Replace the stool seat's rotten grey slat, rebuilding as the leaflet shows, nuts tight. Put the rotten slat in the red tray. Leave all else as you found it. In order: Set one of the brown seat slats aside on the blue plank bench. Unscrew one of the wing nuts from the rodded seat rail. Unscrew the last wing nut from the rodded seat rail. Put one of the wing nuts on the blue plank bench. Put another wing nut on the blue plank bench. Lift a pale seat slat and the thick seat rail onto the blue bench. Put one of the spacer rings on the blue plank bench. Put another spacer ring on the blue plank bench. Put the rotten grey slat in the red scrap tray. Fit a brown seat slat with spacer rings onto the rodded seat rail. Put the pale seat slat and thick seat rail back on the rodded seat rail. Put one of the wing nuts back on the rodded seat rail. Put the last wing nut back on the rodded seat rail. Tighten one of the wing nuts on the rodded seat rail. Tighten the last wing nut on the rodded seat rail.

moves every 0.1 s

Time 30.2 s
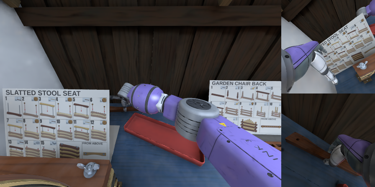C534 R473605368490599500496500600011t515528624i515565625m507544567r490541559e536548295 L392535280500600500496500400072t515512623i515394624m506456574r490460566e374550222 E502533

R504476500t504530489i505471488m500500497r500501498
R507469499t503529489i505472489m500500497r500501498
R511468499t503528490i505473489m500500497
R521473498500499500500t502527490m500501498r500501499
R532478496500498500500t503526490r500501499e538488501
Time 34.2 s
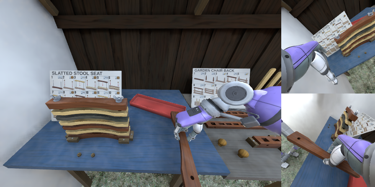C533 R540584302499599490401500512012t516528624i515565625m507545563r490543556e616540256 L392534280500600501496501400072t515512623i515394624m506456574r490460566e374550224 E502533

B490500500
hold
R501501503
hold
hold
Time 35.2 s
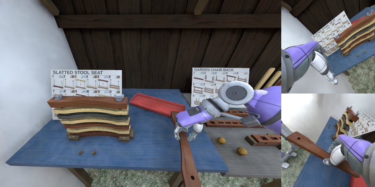C534 R540584302499599489401500512012t516528624i515565625m507545563r490543556e616540254 L392534280500600500496500400072t515512623i515394624m506456574r490460566e374549223 E502533

R500485500501500500500e497501499 L500486499501500500500e500487498
R500479500e497495499 L500480499e500481499
R500474500e496492500 L500475499e499477501
R500472501e495489500 L500473499e499475501
R500475500e496486499 L500475500501500500500e500477500
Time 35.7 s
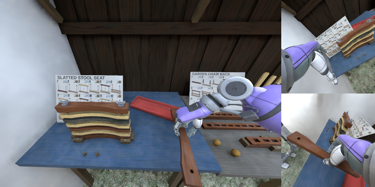C534 R540581305499600490401500512012t516528624i515565625m507545563r490543556e614548257 L392532283500600501496501400072t515512623i515394624m506456574r490460566e373549226 E502533

R499478500501500500500e496484498 L500479500e500480499
R500480500e496485497 L500481499e501481498
R500477500e495483497 L500478499e500478497
R500476500e495481497 L500476499e500476496
R500479500e495482496 L500479499e500478496
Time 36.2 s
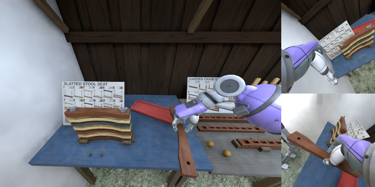C534 R540582311499600491401500512012t516528624i515565625m507545563r490543556e612552261 L392534288500600502496502400072t515512623i515394624m506456574r490460566e374550230 E502533

R500479500e494484496 L500480500e500479495
R500479500501500500500e493484495 L500479500501500500500e500478494
R500480499t500524491e492484495 L500480500e500477493
R500482499e491486495 L500482500500500500500e500478493
R499486500499500500500e489488495 L500485501499500500500e500479493
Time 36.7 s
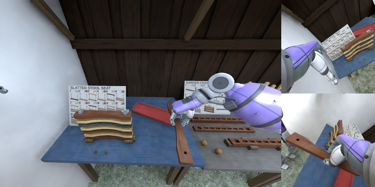C534 R541584320498600492401499512012t514528624i515565625m507545563r490543556e609556267 L393535297500600502496502400072t515512623i515394624m506456574r490460566e374551236 E502533

R500494500498500499500t502525491i504475490e488492495 L500492502498500500500e501484492
R500501500498500500500e490501497 L500500503e501493496
R500503500t504526491i505474490 L500503503e501500500
L500502501
hold
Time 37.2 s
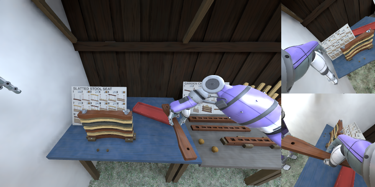C534 R541589324498599489401500512011t512528624i521564625m507545563r490543556e605560270 L393539303500600500496500400072t515512623i515394624m506456574r490460566e375551238 E502533

Rt504528489i500473488
R500500499500498500500t508531488i499470486 L501500501t500497501i500502501
R501508499500491500500t510532487i498469485 L506507511505500499500t500492502i500508502e501507496
R502517498500482500500t512533486i499467484 L511516521511500498500t500489501i500512501e504520494
R503525497500474500500t511533487i503469486 L515524530516500496500t500488500i500511500
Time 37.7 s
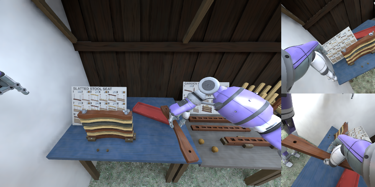C534 R542594323500599489400500494011t515528624i517564625m507545563r490543556e603561272 L396544309502599510496510401057t515503625i515406627m506456574r490460566e375554237 E502533

R503529496500469500500t508531487i503471487 L518527536518500496500t500490500i500507499
R503531496500466499500t505530489i503473489 L520530539516501496500t500490500i500508500
R503532496501466499500t503528490i504475490 L520531539510501496500t500491500i500509500m500500499r500500499e515530508
R503531496501467500500t501526490i502476490 L519531540499500496500t500499500i500501500m501500500r500500499e505505517
R503531496500467500500t502525491e481502514 L519531541489500496500t500497500i500502500m501500500e496480525
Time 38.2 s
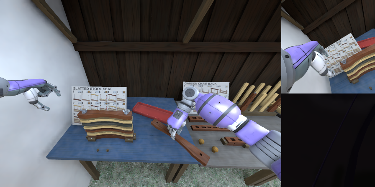C534 R544611321506599492421500438011t516529624i516565625m507545563r490543556e593566279 L407560330509597523497523403041t515492625i516415626m506456574r490460565e381568241 E502533

R503531496500467500500t504527490i500473489e483497515 L518532541484500497500t499500500i499500500m500500501r500500501e498477535
R503530496501467500500t503525491i505476491e485493514 L516532540484500497500t500499500r500500501e509490544
R504531495500468499500t501524492i503476491e485495513 L513533531487500497500e514503536
R504531495501467499500t503527490i499472488e484496513 L510532521491500498500
R503528495501469500500t505529489i501471487e485501509 L504522509
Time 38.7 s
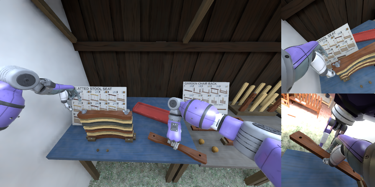C534 R546628318510599497470500404012t518528624i515565625m507545563r490543556e584564286 L414577345514599499497500400040t515491625i515416626m506456575r490460566e384564258 E502533

R502525495500472500500t503527490i505474490e486505506 L501508502
R501523496500482500500t502526491i505476491e488507503
R501521498500493500500t501525491i503476491
R501520500t501524491i502475490
R500521500t502526491i501473489
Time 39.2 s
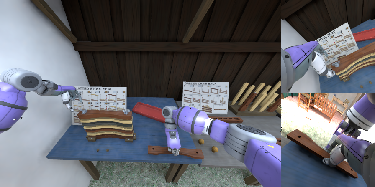C534 R546640317510599499492500400011t518529624i515565625m507545563r490543556e578568288 L414578345514599500497500400040t515491625i515416626m506456575r490460566e385565258 E502533

R500513500t502525491i503474490
Rt500524491i504476491
hold
Rt500523492i504477492
hold
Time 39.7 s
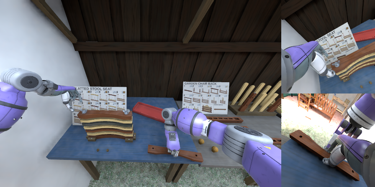C534 R546642317510599499492500400012t518529624i515565625m507545563r490543556e577570287 L414578345514599500497500400040t515491625i515416626m506456575r490460566e385565258 E502533

R499500500500498501500
R499501501500495502500t500522493i504478492
R499502501499493502500t500521493
R500503500499493502500t499521493
R501504500499493502500
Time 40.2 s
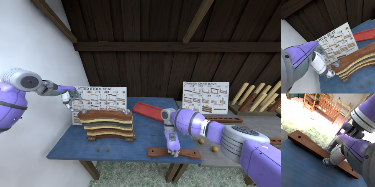C534 R546644318507600499502499400012t517528624i515565625m507545563r490543556e576570288 L414578345514599500497500400040t515491625i515416626m506456575r490460566e385565258 E502533

R501505500499494502500t500522492i503476491 L500500500
R500504500500496502500
R499503500500497501500
Rt502524492i505476491
hold
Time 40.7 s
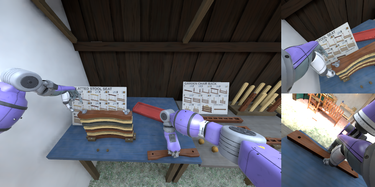C534 R546646318505600499508498400012t516528624i516565625m507545563r490543556e575571288 L414578345514599500497500400040t515491625i515416626m506456575r490460566e385565258 E502533

R501500500
Rt502525491i502473489
Rt504527490i501471487
Rt505530488i498469485
Rt511532486i496467483
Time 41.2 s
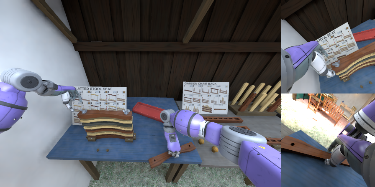C534 R546646318505600499508498400011t512528624i517564625m507545563r490543556e575571288 L414578345514599500497500400040t515491625i515416626m506456575r490460566e385565258 E502533

R500501500500501500500t512532487i503469486
R500501500500503500500t509530488i504472488
R500501500500506500500t505528489i504474489
R500501500500508500500t504526491i504477491
R501500501500510500500t504524492i504478492
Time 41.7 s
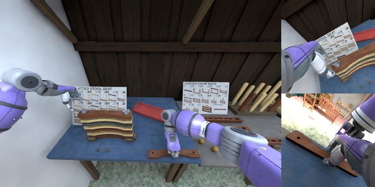C534 R546646318505600498499498400012t516528624i515565625m507545563r490543556e575571287 L414578345514599500497500400040t515491625i515416626m506456575r490460566e385565258 E502533

R501500501500511500500t504523492i503479492
R501500500500510500500t505522493i503479493
R500500500500509500500
R500500500500507501500
R500500500500505501500
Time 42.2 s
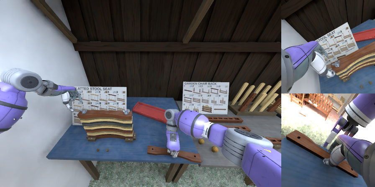C534 R546646318504600498483498401012t516528624i515565625m507545563r490543556e577572286 L414578345514599500497500400040t515491625i515416626m506456575r490460566e385565258 E502533

R500501500500503500500
hold
R500500500
Rt504523492i504478492
Rt503519494i503482494
Rt503516495i503484495
R500500500500499500500t502514496i502486496
R500500500500496500500t502513497i502488497
